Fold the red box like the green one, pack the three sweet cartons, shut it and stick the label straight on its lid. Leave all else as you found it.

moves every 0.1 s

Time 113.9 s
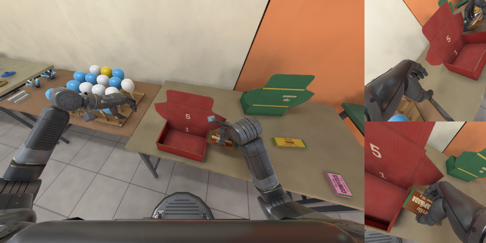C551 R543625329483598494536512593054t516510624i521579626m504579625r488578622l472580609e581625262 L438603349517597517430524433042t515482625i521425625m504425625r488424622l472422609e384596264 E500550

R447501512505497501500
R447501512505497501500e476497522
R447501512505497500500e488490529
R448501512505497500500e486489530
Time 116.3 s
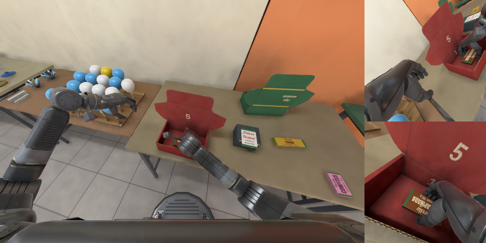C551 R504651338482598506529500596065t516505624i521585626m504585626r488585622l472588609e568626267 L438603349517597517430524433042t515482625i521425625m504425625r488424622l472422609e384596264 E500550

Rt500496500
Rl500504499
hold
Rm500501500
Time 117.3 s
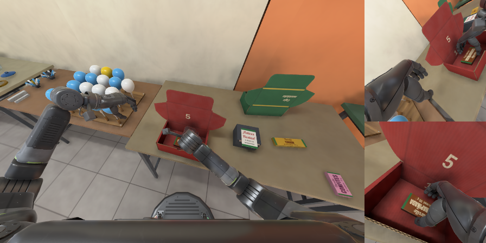C551 R504642338482598506529500596074t516502624i521591626m504591625r488592622l473591608e566625270 L439603350517597517429524434042t515482625i521425625m504425625r488424622l472422609e384596264 E500550

R502450499499500500500e490490523 L501501501
R515459494497500500500e501491518
R529471487494499500500e517491514
R541487482492499499500e533492506
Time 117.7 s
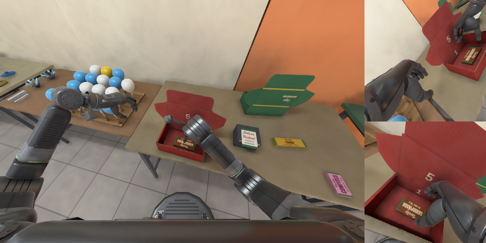C551 R510624335482598502529504596074t516502624i521591626m504591625r488592622l473592608e567621278 L439604350517597517429524434042t515482625i521425625m504425625r488424622l472422609e385596265 E500550

R547498480490499499500e537495494
R548503479490499500500e538497486
R548504478490499500500e546491487
R549504479490499499500e550486487
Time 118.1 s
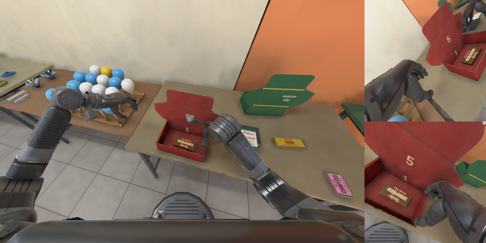C551 R530623326482598488528517595074t516502624i521591626m504591625r488592622l473592608e585619274 L439604351517597517429524434042t515482625i521425625m504425625r488424622l472422609e385596265 E500550

R549503482491499499500e551481485
R550502487492498499500e558472485
R551501492494498498500e563460484
R552499499496498498500e557457481
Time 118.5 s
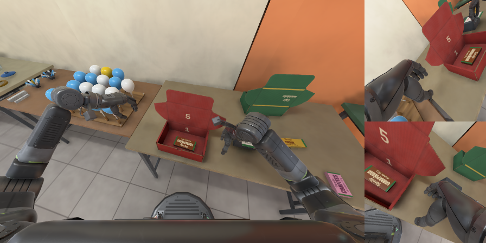C551 R551624320485596476526527593074t516502624i521591626m504591625r488592622l473592608e610607267 L439603350517597517429524434042t515482625i521425625m504425625r488424622l472422609e384596265 E500550

R552497506499497499500e544462477
R550496513501497499500
R548494518503496498500t499501500i500501500r500499500
R547494521504496498500i500499500m500499500
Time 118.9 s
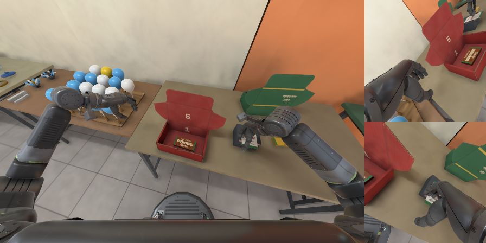C551 R573621325488596476522526594074t515502624i521591626m504591625r488592622l473592608e625592258 L439603350517597517429524434042t515482625i521425625m504425625r488424622l472422609e384596265 E500550

R547494522505497498500i500499500
R547494523505497498500
R546494523505496498500
R546494523505496498500
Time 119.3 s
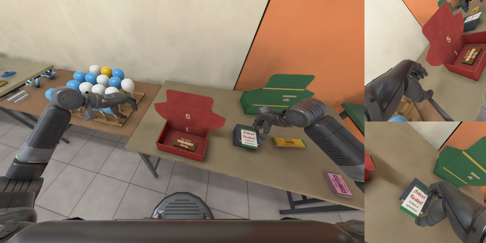C551 R593619335492598482517519597073t515503624i521590626m504591625r488591622l473592608e631584253 L439603350517597517429524434042t515482625i521425625m504425625r488424622l472422609e384596265 E500550

R547494522505497498500l500501500
R546494522505497498500
R546494522505496498500
R546493523505496498500
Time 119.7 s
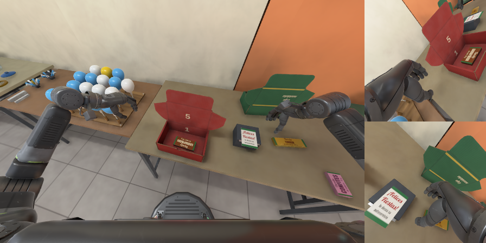C551 R614616346495599489512512599073t515503624i521590626m504591625r488591622l473592608e633579252 L439603350517597517429524434042t515482625i521425625m504425625r488424622l472422609e384596265 E500550

R546494523505496498500
R546494522505496498500
R546494522505497497500
R546494522505497497500
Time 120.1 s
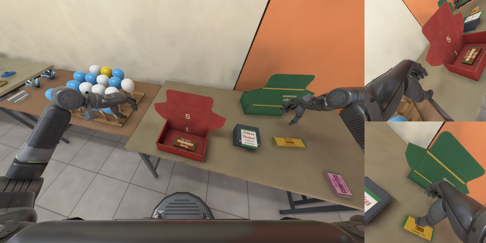C551 R634612356498600496506504600073t515503624i521590626m504591625r488591622l473592608e632579258 L439603350517597517429524434042t515482625i521425625m504425625r488424622l472422609e384596265 E500550

R542495521505497498500
R526497513503498498500
R509500504501499499500
R500501500
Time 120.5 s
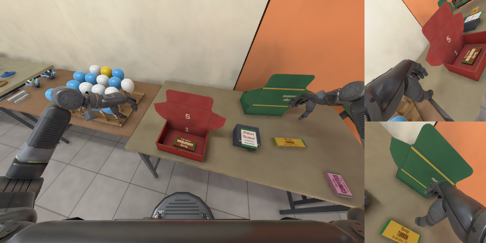C551 R646611362499600500503500600073t515503624i521590626m504591625r488591622l473592608e630579264 L439603350517597517429524434042t515482625i521425625m504425625r488424622l472422609e384596265 E500550

hold
B499500500
B491498498
B476494495
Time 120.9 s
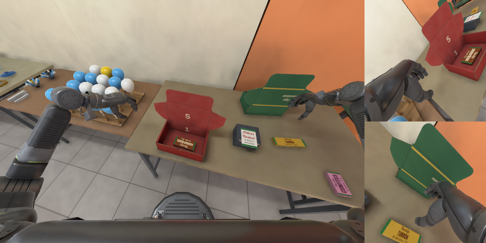C551 R646611362500600500503500600073t515503624i521590626m504591625r488591622l473592608e630579263 L439604350517597516429524434042t515482625i521425625m504425625r488424622l472422609e385596264 E500550

B464490493
B461489493
B467491494
B483495497
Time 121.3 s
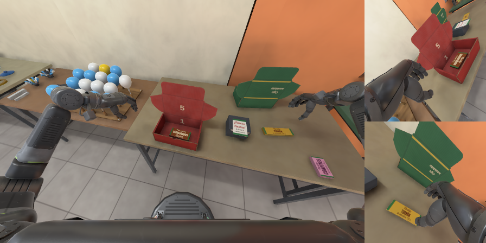C551 R646611362500600500503500600073t515503624i521590626m504591625r488591622l473592608e629579266 L439603351517597517429524434042t515482625i521425625m504425625r488424622l472422609e384596266 E500550

hold
L498504506499500499500
hold
hold
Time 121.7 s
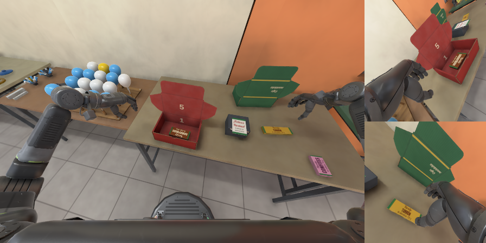C551 R646611362500600500503500600073t515503624i521590626m504591625r488591622l473592608e630579263 L439603350518597516429524434042t515482625i521425625m504425625r488424622l472422609e385596264 E500550

hold
hold
hold
R500524500t500501500
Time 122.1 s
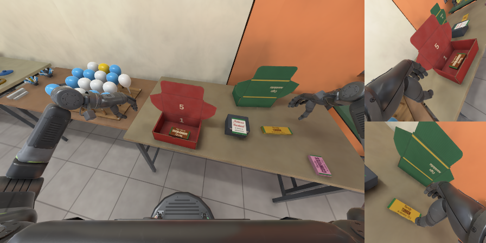C551 R646611362500600500503500600073t515503624i521590626m504591625r488591622l473592608e630579264 L439603350518597516429524434042t515482625i521425625m504425625r488424622l472422609e384596265 E500550

R501547499t500504500m500499500r500499500l500499500
R501557498500501500500t501509501i500497500m500498500
R502555498t500502500i500501500m500499500r500499500
R501554499t500498500i500499500
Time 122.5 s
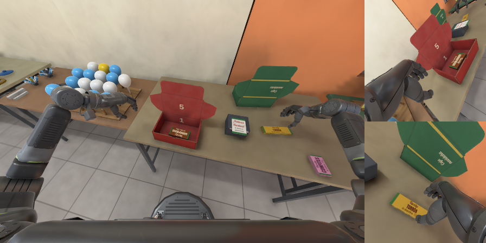C551 R646632361500600500504500600066t515509625i521589626m504589625r488590622l473591608e627587263 L439603350518597516429524434042t515482625i521425625m504425625r488424622l472422609e384596265 E500550

R500552499t500499500i500498500m500497500r500498500l500498501
R500543499500501499500t500502500i500499500m500499500r500497500
R500532499t500508500i500498500m500498500l500498501
R500517500t500499500i500501500
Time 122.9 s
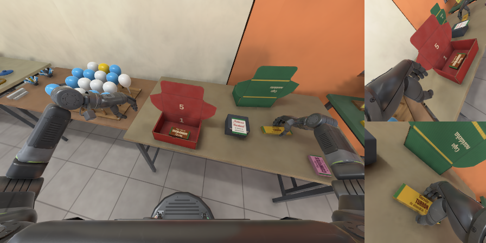C551 R647651361500600500505500600064t515509625i521588626m504588626r488588622l473590609e622594265 L439603350518597516429524434042t515482625i521425625m504425625r488424622l472422609e384596265 E500550

Rt500503500i500497500m500497500
Rt500497500i500498500m500499500
Rt500501500i500499500m500498500r500497500l500499500
Rt500503500i500496500m500495500r500495500l500497500
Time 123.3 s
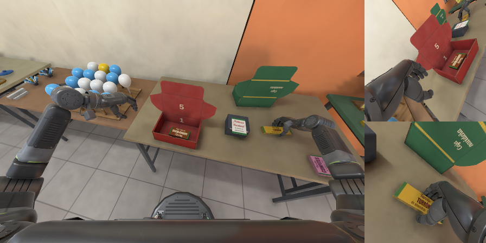C551 R647652361500600500505500600061t515510625i521586626m504585626r488586622l473588609e621594265 L439603350518597516429524434042t515482625i521425625m504425625r488424622l472422609e384596265 E500550

Rl500496500
Rt500503500m500495500r500495500l500496500
Rt500503500i500495500m500495500r500495500l500496500
Rt500503500m500500499r500495500l500496500
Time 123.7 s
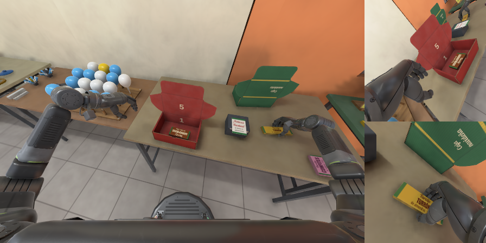C551 R647652361500600500505500600051t515514625i521580626m504579626r488579622l473582609e622594265 L439603350518597516429524434042t515482625i521425625m504425625r488424622l472422609e384596265 E500550

Rt500504500i500495500m500501500r500495500l500496500
Rt500504500i500495500m500502500r500495500l500496500
Rt500499500i500494500r499500500l500496500
Rt500503500i500498500m500499500r500499500l500496500
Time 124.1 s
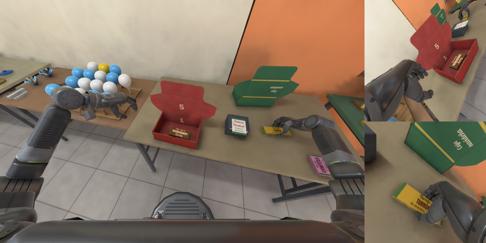C551 R647652361500600500505500600050t515514625i521576626m504581625r487577622l473577609e622594265 L439603350518597516429524434042t515482625i521425625m504425625r488424622l472422609e384596265 E500550

Rt500508498i500498499m500498499
Rt500511498i500497499m500497499
Ri500495499m500497500r500498500
Rt500508499l500499500
Ri500494499r500497499
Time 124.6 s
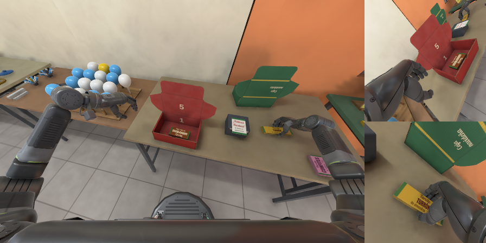C551 R647652361500600500505500600046t515517624i521577625m504578625r488577622l473575609e622594265 L439603350518597516429524434042t515482625i521425625m504425625r488424622l472422609e384596265 E500550

hold
hold
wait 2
R499500501
hold
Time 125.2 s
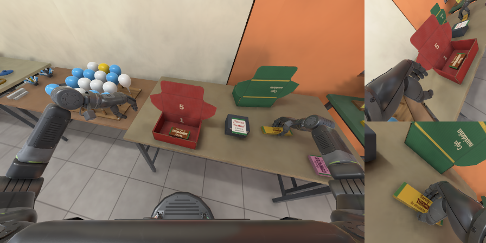C551 R647652361500600500505500600046t515517624i521577625m504578625r488576621l473575609e621594265 L439603350518597516429524434042t515482625i521425625m504425625r488424622l472422609e384596265 E500550

hold
hold
R500477500
R499454500
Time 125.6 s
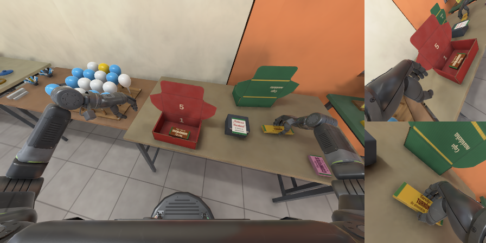C551 R647646361500600500505500600046t515516624i521577625m504578625r488576621l473575609e622593264 L439603350518597516429524434042t515482625i521425625m504425625r488424622l472422609e384596265 E500550

R498442499
R491447497
R476460496
R460477493500502501500
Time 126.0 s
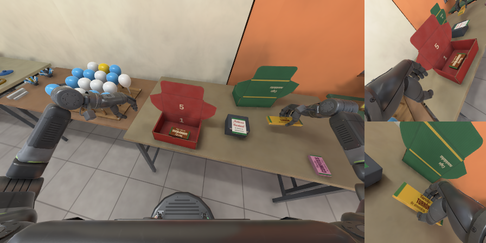C551 R639626360500600500505500600046t515516624i521577625m504578625r488576621l473575609e628586260 L439603350518597516429524434042t515482625i521425625m504425625r488424622l472422609e384596265 E500550

R450490491
R446497490500502500500
R445501490500502500500
R445501491500502501500
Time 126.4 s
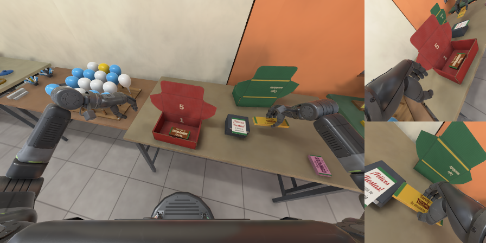C551 R617624356501600500509500600046t515516624i521577625m504578625r488576621l473575609e629587255 L439603350518597516429524434042t515482625i521425625m504425625r488424622l472422609e384596265 E500550

R445501491500502501500
R446500491500502500500
R446501491499502500500
R446500491499502501500
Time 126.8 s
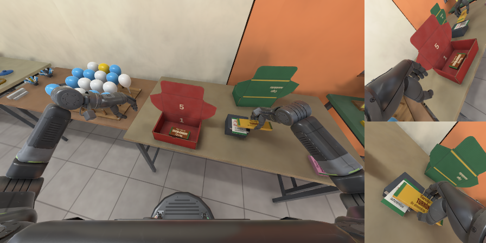C551 R593624352500600500512500599046t515516624i521577625m504578625r488576621l473575609e625593257 L439603351518597516429524434042t515482625i521425625m504425625r488424622l472422609e384596265 E500550

R445501491500502501500
R446501491500502500500
R446501490500502500500t499508499m500498499r500499500
R445500491500502500500
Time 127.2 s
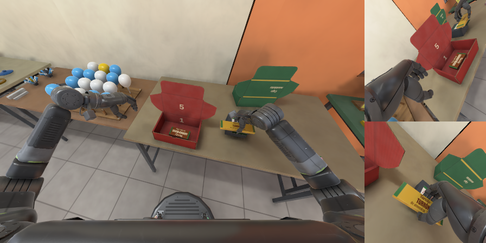C551 R570624347500600500516500599046t515516624i521577625m504577625r487576621l473575609e615602265 L439603350518597516429524434042t515482625i521425625m504425625r488424622l472422609e384596265 E500550

R446500492500502500500
R446501493500502500500e466516526
R446501496499502500500e463514527
R445501499499502501500e458512528
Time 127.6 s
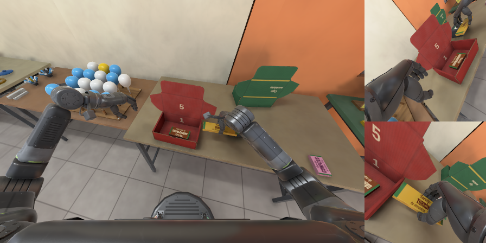C551 R546624345500600500519500598046t515516624i521577625m504577625r487577622l473575609e600610275 L439603350518597516429524434042t515482625i521425625m504425625r488424622l472422609e384596265 E500550

R445501503500502501500
R446502507500502500500
R447501510500502500500
R447501513500502500500
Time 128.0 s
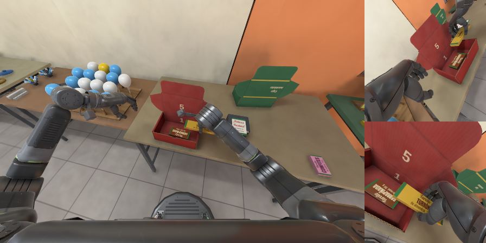C551 R523625348500600500522500597046t515516624i521577625m504577625r487577622l473575609e580613286 L439603350518597516429524434042t515482625i521425625m504425625r488424622l472422609e385596265 E500550

R447501514500502500500
R448501514500502500500
R449502514500502501500e455489517
R451502513501502501500e459487514
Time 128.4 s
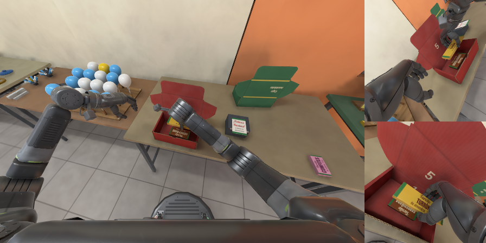C551 R500625354500600499526501597046t515516624i521577625m504577625r487577622l473575609e559610294 L439603350518597516429524434042t515482625i521425625m504425625r488424622l472422609e385596265 E500550

R470501508
R490500502
hold
hold
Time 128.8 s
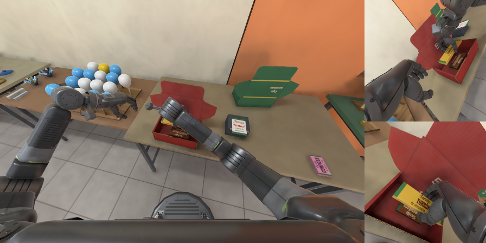C551 R494625355500600500526500597046t515516624i521577625m504577625r487577622l473575609e552608296 L439603350518597516429524434042t515482625i521425625m504425625r488424622l472422609e385597265 E500550

hold
hold
R502501500
R503501500
R502501499
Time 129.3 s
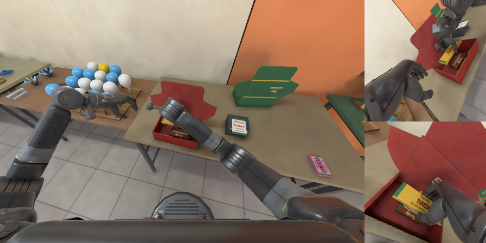C551 R495625356500600500526500597046t515516624i521577625m504577625r487577622l473575609e553608296 L439603351518597516429524434042t515482625i521425625m504425625r488424622l472422609e385596265 E500550

hold
hold
hold
R501519501500501500500t501508500
R502538501
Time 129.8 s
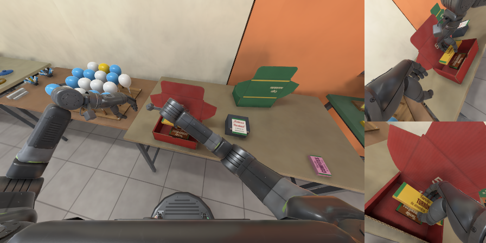C551 R495628356500600500526500596046t515516624i521577625m504577625r487577622l473575609e553609295 L439603351518597516429524434042t515482625i521425625m504425625r488424622l472422609e385597265 E500550

R502545500
R501539500
R501530500
R501519500t500506499i500496500m500499500
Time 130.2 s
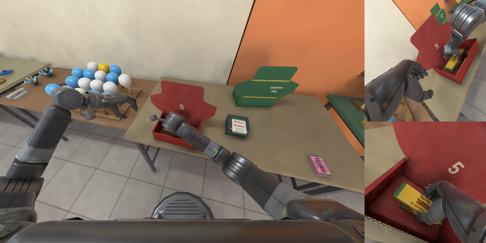C551 R495645356500600500527500596046t515516625i521577625m504577625r487576622l473575609e554614290 L439603350518597516429524434042t515482625i521425625m504425625r488424622l472422609e385596265 E500550

R501509499t500502500i500499500r500499500
Rt500499500i500501500m500501500r500501500l500501500
Rt500499500i500501500m500501500r500502500l500502500
Rt500498500i500502500m500502500r500502500l500503500
R501501500t500497500i500502500m500503500r500503500l500503500
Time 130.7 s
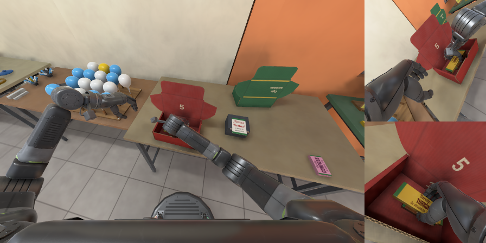C551 R495647356500600500527500596049t515514625i521579625m504579625r487578622l472576609e554615289 L439603351518597516429524434042t515482625i521425625m504425625r488424622l472422609e385596265 E500550

Rt500494500i500505500m500506500r500506500l500507500
Rt500492500i500508500m500508500r500509500l500512500
Rm500506500
Rl500505499
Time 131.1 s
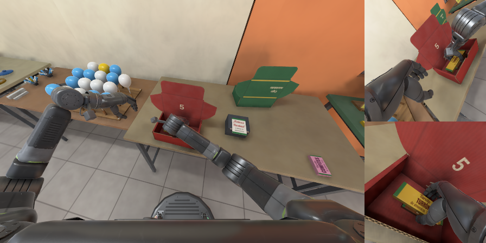C551 R495647356500600500527500596064t515507625i521586625m504586625r487587622l472589609e554614289 L439603351518597516429524434042t515482625i521425625m504425625r488424622l472422609e385597265 E500550

hold
hold
hold
R501478500e500493509
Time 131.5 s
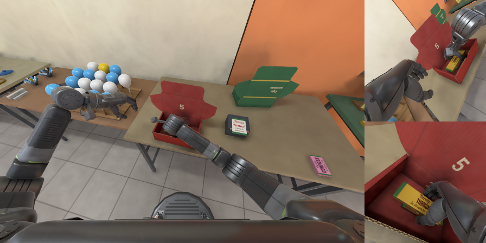C551 R495647356500600500527500596067t515506625i521587625m504587625r487588622l473586610e554614289 L439603351518597516429524434042t515482625i521425625m504425625r488424622l472422609e385597265 E500550

R501456500e499488515
R504447498e498486517
R509452495l499504499e501488514
R525467489500502500500e515496505
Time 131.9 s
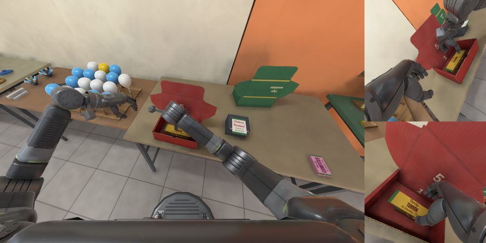C551 R497627355500600500527500596067t515506625i521587625m504587625r487588622l473587610e555609295 L439603350518597516429524434042t515482625i521425625m504425625r488424622l472422609e385596265 E500550

R540485482500503500500i500501500m500501500r500501500l500504499
R548498478499503500500
R550503478499503500500r500501500
R550504478499503500500
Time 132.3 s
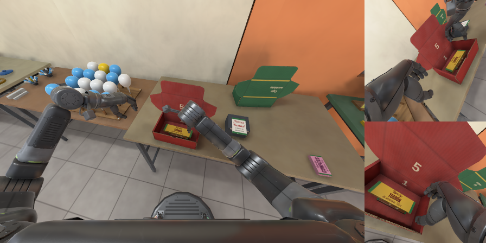C551 R516623347500600500531500595067t515506625i521588625m504588625r487589622l473590609e569613290 L439603350518597516429524434042t515482625i521425625m504425625r488424622l472422609e385596265 E500550

R550504478500503499500t500499500i500501500r500501500l500501500e542506477
R550504479500504499500e542503476
R550503480499505500500m500501501e540501474
R550503481499507500500e537499473
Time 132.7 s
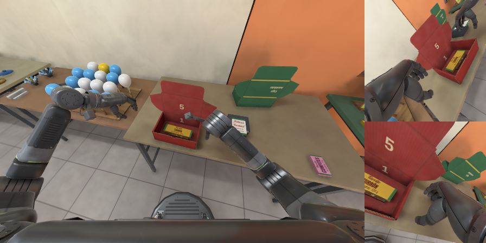C551 R537624338500600500537500593069t515505625i521589625m504588625r487589622l473590609e587615279 L439603350518597516429524434042t515482625i521425625m504425625r488424622l472422609e385596265 E500550

R550502482500508500500i500501500m500501500r500501500e536497472
R551502484500510500500e534495472
R552501486500512499500t500499500m500501500l500502499e531493472
R552501487500514499500e529491473
